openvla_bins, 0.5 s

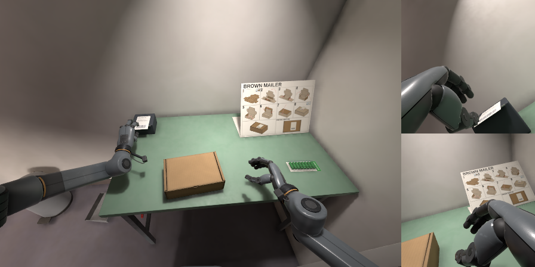R 196 143 599, -65 9 75, 43 -77 47, 43, tips 17 17 124, 26 76 125, 6 77 125, -15 76 121. L -326 -20 777, -8 -24 97, 4 97 25, 28, tips 17 -24 123, 25 -69 125, 6 -69 125, -13 -40 67. Base. Head -1 45. Camera 652, 0 -71 -70

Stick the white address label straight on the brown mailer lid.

128 128 128 128 128 128 115 128 128 128 128 128 128 128 128 128 128 128 128 124 121 173 128 128 128 71 128 128 128 128 128 128 128 128 128 128 128 128 128 128 128 128 128
